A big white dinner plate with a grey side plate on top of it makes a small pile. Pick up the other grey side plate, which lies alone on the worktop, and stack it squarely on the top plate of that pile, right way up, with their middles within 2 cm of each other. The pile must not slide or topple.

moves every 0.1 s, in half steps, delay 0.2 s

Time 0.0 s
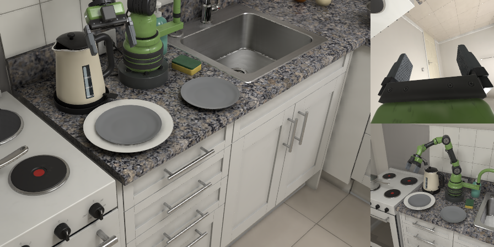C536 R457649529529579446591496542094

hold
R502502504499494507500
R508506509498486517500
R515512519499474531500
R526518525498460544495
R536524529500448554500
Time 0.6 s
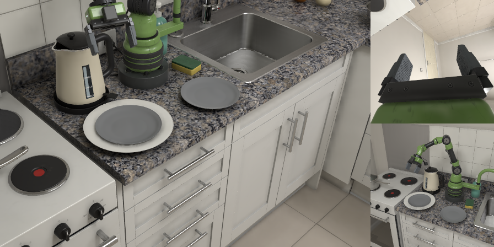C536 R457650529527580447589501546094

R546526533498436560495
R556528533498428560500
R563530534499422558495
R571532534500418554500
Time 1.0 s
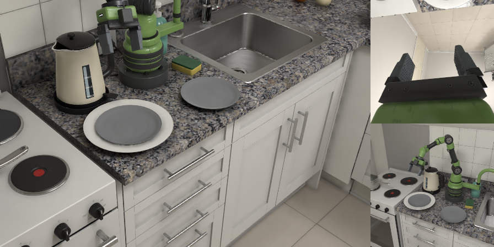C536 R463653534517586452570524567084

R577534536502414552493
R582534538503412548500
R586536539503412545493
R589538541504410541500
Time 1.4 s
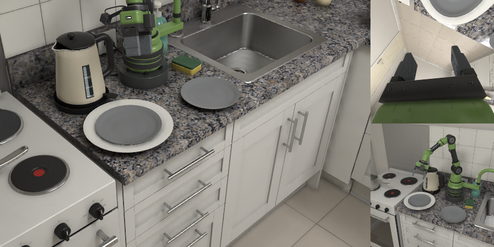C536 R474658539511590458525539589072

R592540547505410539493
R592542553507408538500
R593542555509408538492
R591544560509408538500
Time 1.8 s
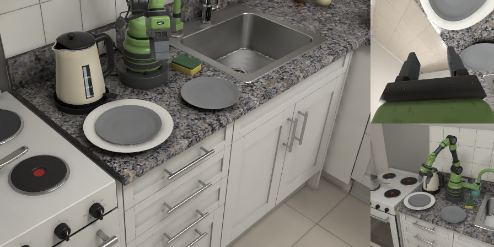C536 R487664546508593464473537589058

R590544564509408538493
R588546570511408536500
R585548573512410538493
R583548579511410539500
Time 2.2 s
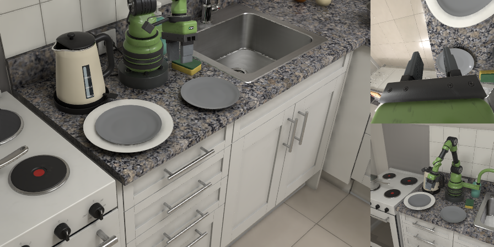C536 R501671555504596471428523565043

R580548582510410541493
R577550585510410541500
R575552588510412543495
R575554590507412546500
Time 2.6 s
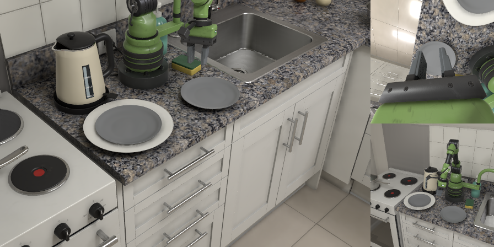C536 R514678567496597476403502524029

R574556595504414549500
R573562602500416551500
R573566608498418554500
R574572616495424554500
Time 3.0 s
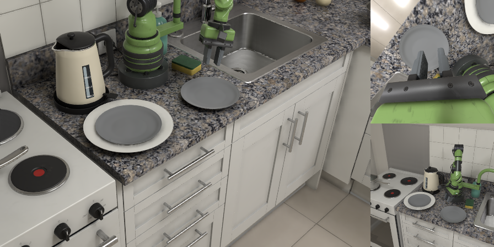C536 R525686581483595474405477477024

R571578622490430553497
R564582621489444549500
R552582613487458542500
R538572595488472532500
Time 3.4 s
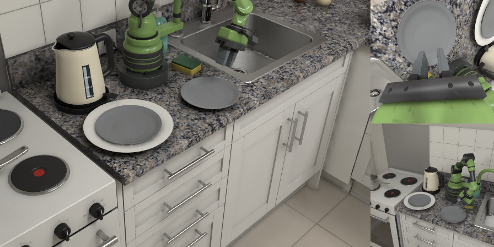C536 R537697598470587461432451445021

R526560576490484523500
R515542553495492514500
R508526531
hold
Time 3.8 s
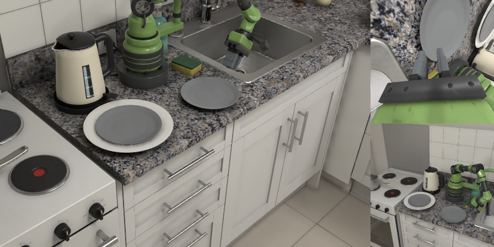C536 R543707612462578449452437439021

hold
hold
hold
R497512492495500503500
R492522482491500508500
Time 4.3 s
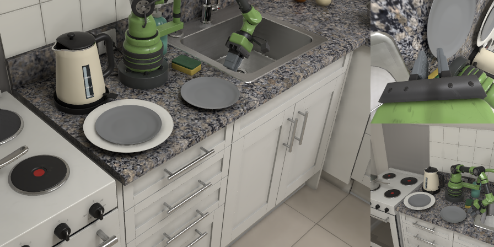C536 R543710615461577449454436439021

R487536475482500514500
R481542473477500517500
R481538473474500520500
R480532474473500521500
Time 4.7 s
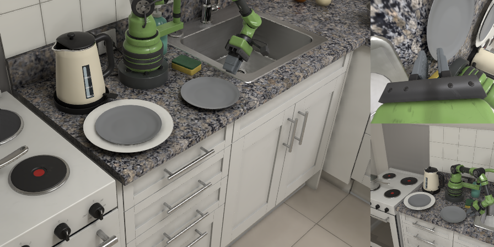C536 R542712613459573446456432442021

R482522476473500521500
R480516477474500520500
R482508478480500514500
R485504481486500509500
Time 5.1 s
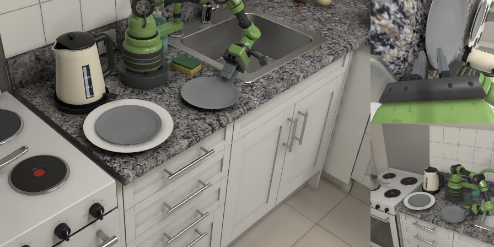C536 R540718609451560437464420452021

R491502486
hold
R497500497499500501500
R499500499499500501479
